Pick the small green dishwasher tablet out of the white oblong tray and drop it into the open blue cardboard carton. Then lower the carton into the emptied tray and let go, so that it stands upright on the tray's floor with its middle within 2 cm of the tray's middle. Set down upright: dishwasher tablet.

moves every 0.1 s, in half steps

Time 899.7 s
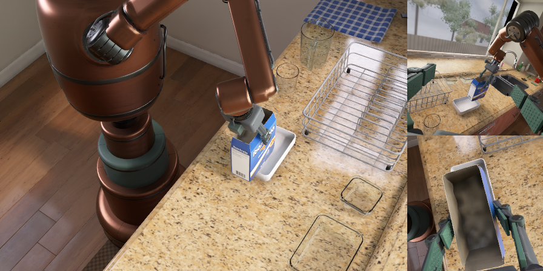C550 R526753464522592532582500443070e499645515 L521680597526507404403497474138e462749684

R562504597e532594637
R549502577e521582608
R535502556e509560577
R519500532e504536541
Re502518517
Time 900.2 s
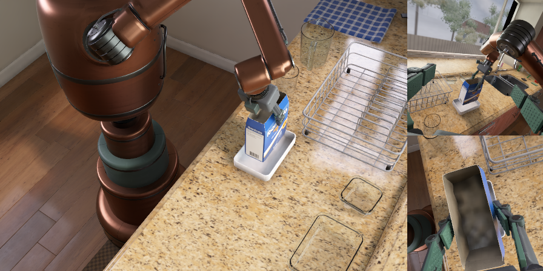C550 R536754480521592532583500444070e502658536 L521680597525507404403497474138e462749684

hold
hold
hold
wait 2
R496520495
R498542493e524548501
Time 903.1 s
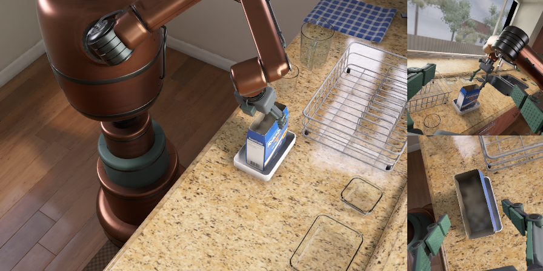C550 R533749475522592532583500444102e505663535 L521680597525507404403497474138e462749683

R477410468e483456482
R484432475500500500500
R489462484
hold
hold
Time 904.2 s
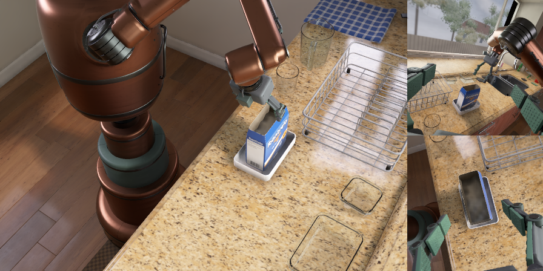C550 R530738471522592532583500444102e502655533 L521680597526507404403497474138e462749684

done
